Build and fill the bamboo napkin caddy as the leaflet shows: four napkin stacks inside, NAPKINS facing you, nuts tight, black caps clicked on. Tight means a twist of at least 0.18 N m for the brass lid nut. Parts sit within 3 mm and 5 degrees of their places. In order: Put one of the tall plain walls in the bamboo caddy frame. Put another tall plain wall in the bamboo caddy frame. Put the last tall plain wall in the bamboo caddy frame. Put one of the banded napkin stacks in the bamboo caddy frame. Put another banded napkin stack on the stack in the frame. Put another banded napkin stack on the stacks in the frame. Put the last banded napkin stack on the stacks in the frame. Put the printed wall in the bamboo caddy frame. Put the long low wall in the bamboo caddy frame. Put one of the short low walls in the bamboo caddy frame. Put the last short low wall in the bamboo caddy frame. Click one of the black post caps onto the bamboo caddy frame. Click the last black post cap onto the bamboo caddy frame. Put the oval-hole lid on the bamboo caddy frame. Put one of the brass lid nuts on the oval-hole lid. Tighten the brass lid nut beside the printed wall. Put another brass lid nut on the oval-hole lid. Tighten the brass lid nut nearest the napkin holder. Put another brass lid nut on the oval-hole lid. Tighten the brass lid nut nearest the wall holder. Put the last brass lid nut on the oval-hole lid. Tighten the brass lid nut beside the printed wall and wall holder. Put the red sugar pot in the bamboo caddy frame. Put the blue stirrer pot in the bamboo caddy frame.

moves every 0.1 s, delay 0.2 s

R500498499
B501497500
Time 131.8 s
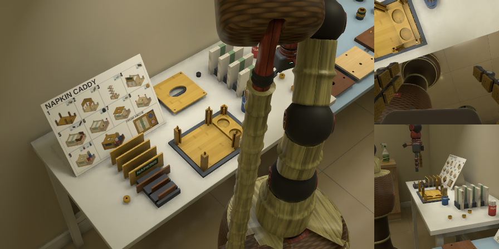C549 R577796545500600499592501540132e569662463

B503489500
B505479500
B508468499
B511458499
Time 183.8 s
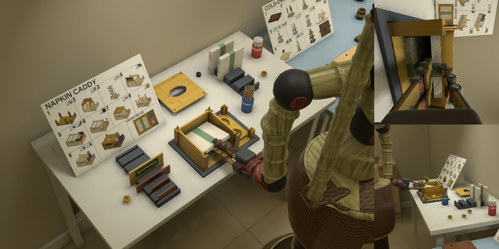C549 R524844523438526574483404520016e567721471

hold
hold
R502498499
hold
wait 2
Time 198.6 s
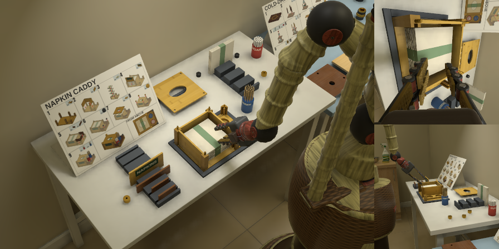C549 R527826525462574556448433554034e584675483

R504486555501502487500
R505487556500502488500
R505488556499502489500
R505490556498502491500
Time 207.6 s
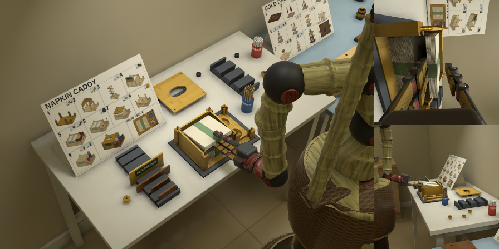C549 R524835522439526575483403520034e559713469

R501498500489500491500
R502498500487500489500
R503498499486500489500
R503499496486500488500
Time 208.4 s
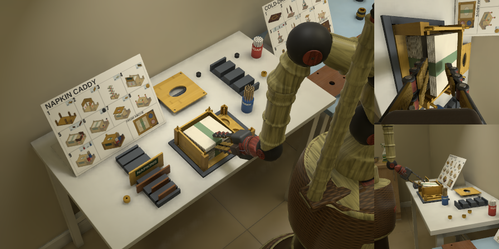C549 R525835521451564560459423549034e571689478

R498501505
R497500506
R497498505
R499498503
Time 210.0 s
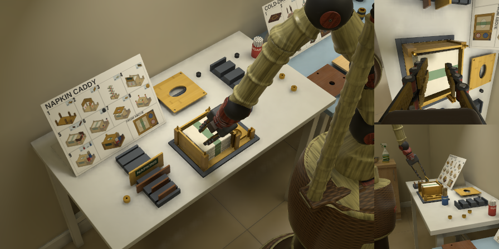C549 R510822516472590535442456568034e580667485

R468499491493500495500
R465499490492500494500
R462501489492499494500
R457501488491499493500
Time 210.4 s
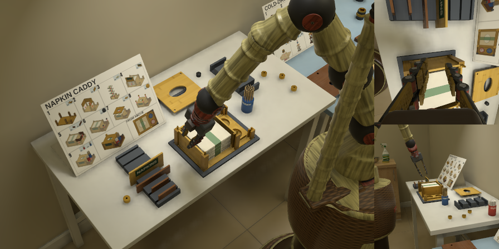C549 R496822512481595525439468573034e571670486

R453501486489500492500
R451503485488500492500
R454508486489500493500
R466518490492500495500
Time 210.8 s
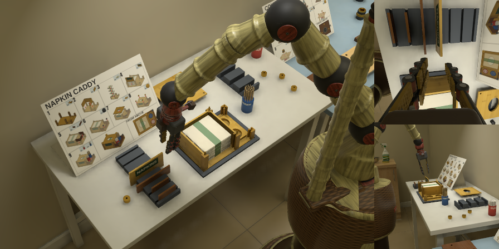C549 R476823506492599511436487576034e558679488

R480527494495500497500
R492530497
R499526499
R503515500
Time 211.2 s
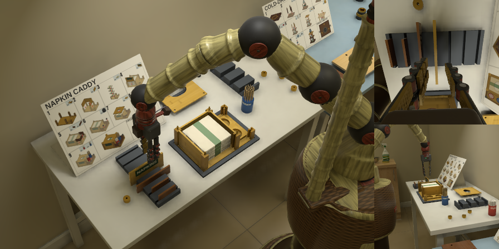C549 R462832502501600501436500577034e544694490

R503504500500500501500
hold
hold
hold
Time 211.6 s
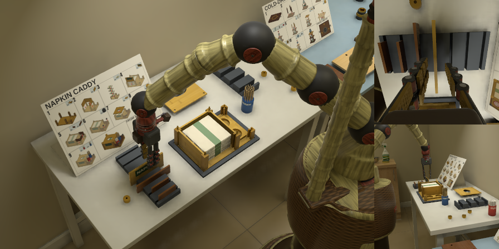C549 R462838502500600500436500577034e541699491

hold
R501498499500500500466
hold
hold
R502498500
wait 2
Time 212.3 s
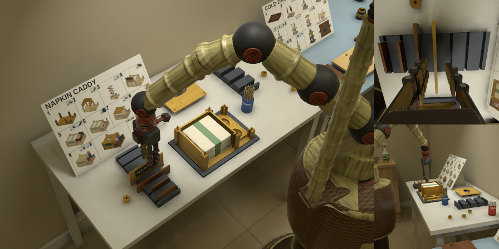C549 R462838502500600500436500577034e540699491

hold
hold
hold
hold
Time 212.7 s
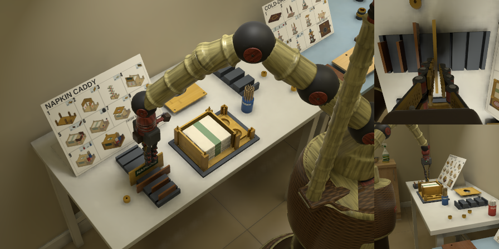C549 R462838502500600500436500577006e540699491

hold
hold
R502490499
R504474500
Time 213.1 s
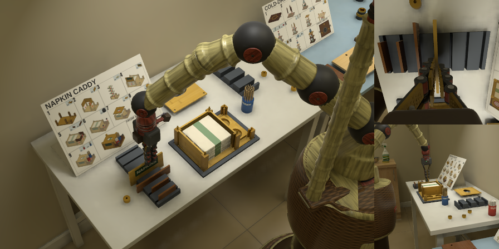C549 R462838502500600500436500577005e540699491

R510458502
R520449505
R532452508
R542460511
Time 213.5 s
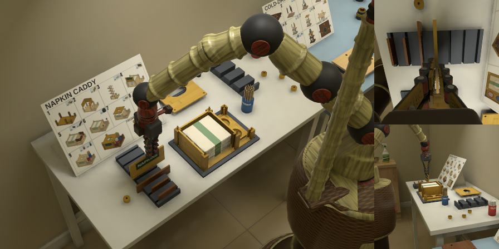C549 R465827503499600501436499577005e545692491

R550470513
R554477515
R557483515
R558487515500500498500
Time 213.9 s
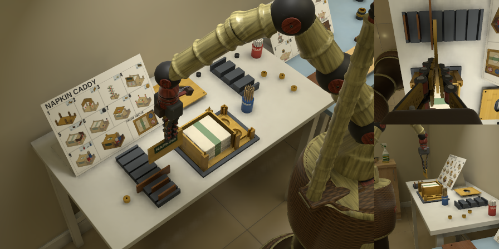C549 R483811508499600500436499577005e562676492

R558489516
R559490516
R558493515
R554498514
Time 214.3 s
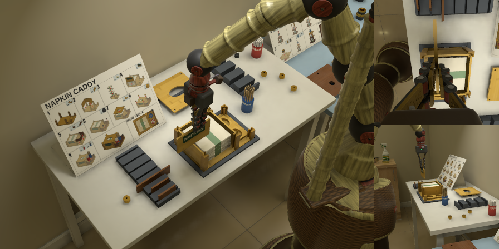C549 R507806515499600500436499577005e579665493

R544505512e513493506
R529512508500500498500
R514512504
R506507501
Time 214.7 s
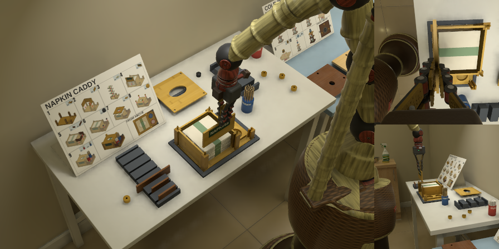C549 R528807521500600500436500577005e592659494

R503500499
hold
hold
hold
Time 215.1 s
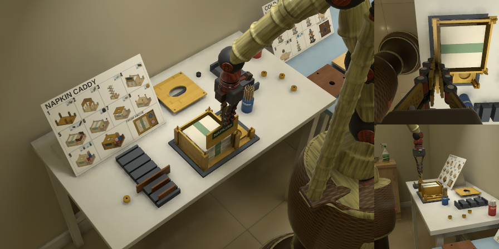C549 R530810522501600500436501577005e591660496

hold
R501499501
hold
hold
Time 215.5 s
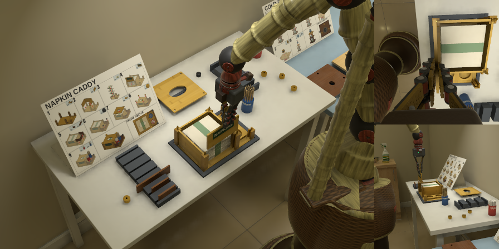C549 R530810522501600500436501577005e591660496

hold
R501499499501500502500
R501502499502501503500
R501510499502501502500
R502518499
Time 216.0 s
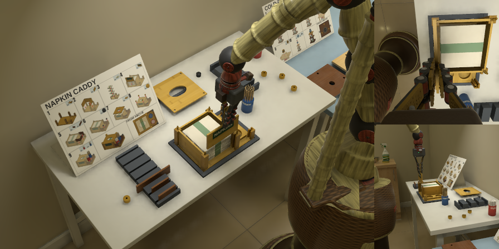C549 R530810522500600500436500577005e591660496

R501518500
R501513500
hold
R502499499
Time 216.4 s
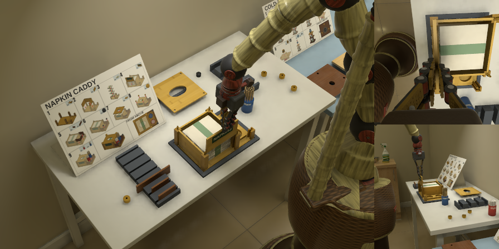C549 R530817522499600502436498577005e587662497

hold
hold
R501512500
R501526500
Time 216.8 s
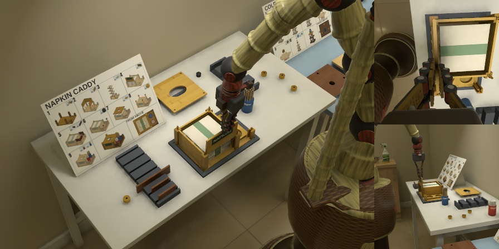C549 R530818522498600502436497577005e586663498

R501533500
R501530500
R502524499
R502517499
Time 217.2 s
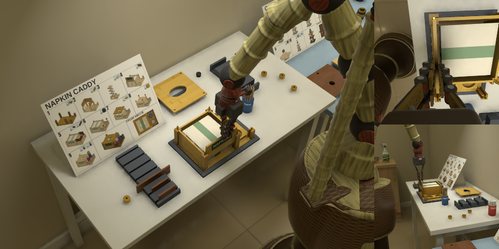C549 R530828522499600502436498577005e578667501

R502508499
hold
hold
hold
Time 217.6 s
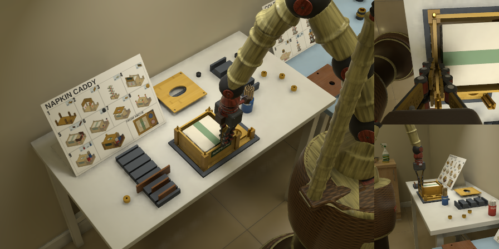C549 R530837522499600502436497577005e572672504

hold
R501498500500500500520
hold
hold
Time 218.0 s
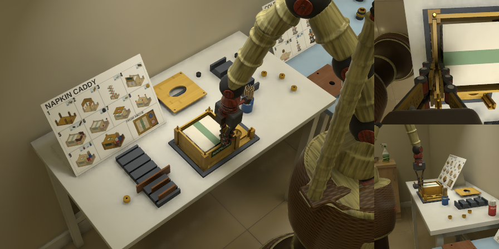C549 R530836522499600502436497577005e572672503

hold
hold
hold
hold
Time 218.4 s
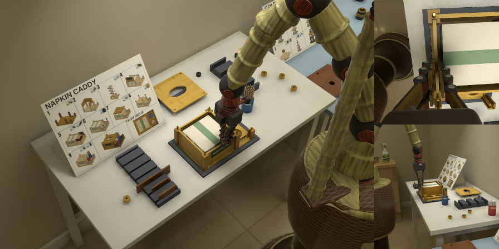C549 R530836522499600502436497577010e572672504

hold
hold
hold
R499492498
R494480496
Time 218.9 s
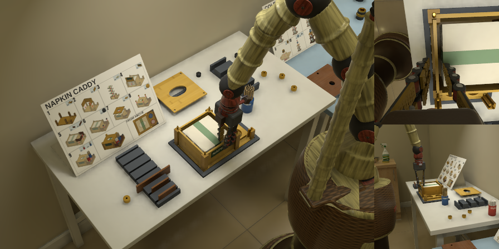C549 R530836522499600502436497577026e572672503

R485474492
R473477486
R460484482
R452492479499499499500
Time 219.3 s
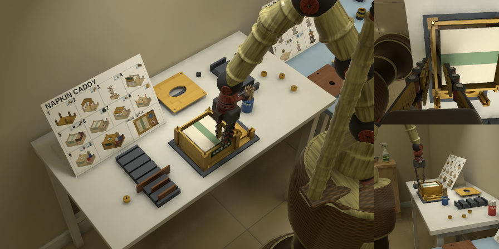C549 R527830521498600502436497577026e575669500

R449498477
R449502477
R450505477499500501500
R451508477
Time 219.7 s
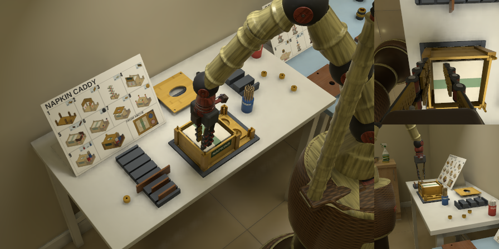C549 R507826512500600502436498577026e567673495

R452513477
R453519478499500501500
R459525481
R468531485
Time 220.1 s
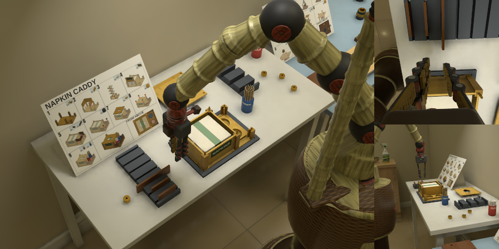C549 R485831502500600502436499577026e554683490

R479532490
R490528495
R498518499
R501507500
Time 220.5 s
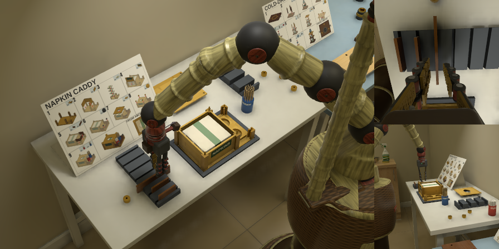C549 R470844495501600501436500577026e541697487

hold
hold
hold
R501499500500500500474
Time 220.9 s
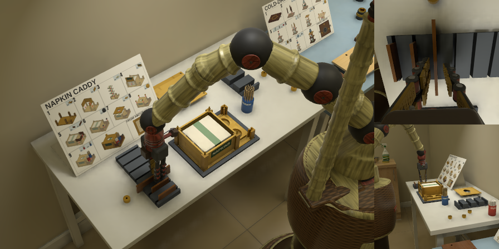C549 R469849495500600501436499577026e539701487

hold
hold
hold
hold
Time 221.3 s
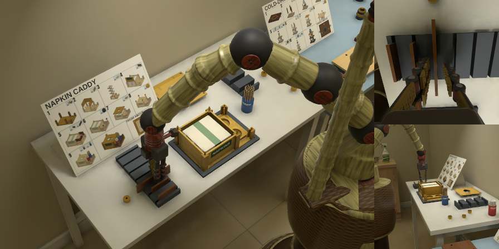C549 R468849495500600501436499577026e539701487

hold
hold
hold
hold
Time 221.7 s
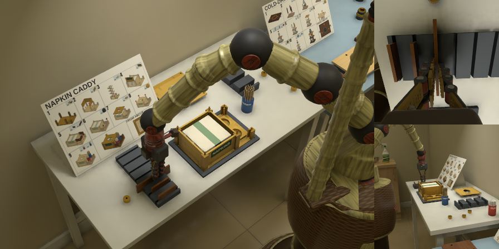C549 R469849494500600501436500577006e539701487

hold
R501488501
R501472501
R503456502500501501500
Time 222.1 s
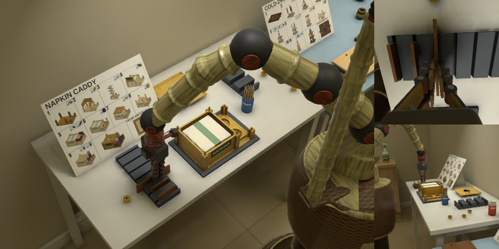C549 R469849494500600500436500577005e539701487

R508448505500503501500
R517450511500509500500
R525457519500517499500
R534467526500522499500
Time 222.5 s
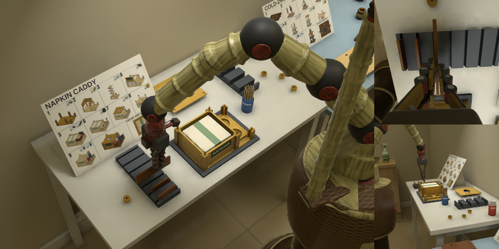C549 R470834496499600500438499578005e546691488

R540477531500524499500
R545485534500525499500
R547491535500525499500
R547495535500525499500
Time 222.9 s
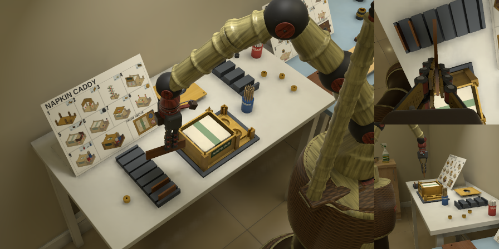C549 R483820507499600501463499593005e560678492

R547496535500525499500
R547497535500525499500
R547497536500525499500
R547496536500525499500
